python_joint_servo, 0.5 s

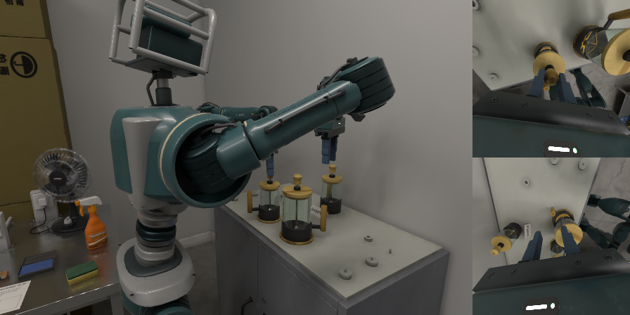R joints 119 26 -107 87 -64 88 125, 486 -107 282, 0 0 -100, -93 -36 0, 37. L joints 97 38 -90 107 -80 87 -138, 423 110 195, -2 -10 -99, -46 -88 10, 26. Torso joints 483. Base. Camera -146 -695 487, 46 86 -23, 88 -48 -2
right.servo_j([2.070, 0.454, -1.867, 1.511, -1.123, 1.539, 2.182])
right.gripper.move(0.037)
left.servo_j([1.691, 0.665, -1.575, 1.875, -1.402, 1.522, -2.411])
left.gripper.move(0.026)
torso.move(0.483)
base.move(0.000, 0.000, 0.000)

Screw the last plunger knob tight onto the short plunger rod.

right.servo_j([2.071, 0.454, -1.866, 1.509, -1.122, 1.541, 2.180])
left.servo_j([1.689, 0.671, -1.571, 1.880, -1.397, 1.506, -2.809])
left.gripper.move(0.000)
torso.move(0.482)
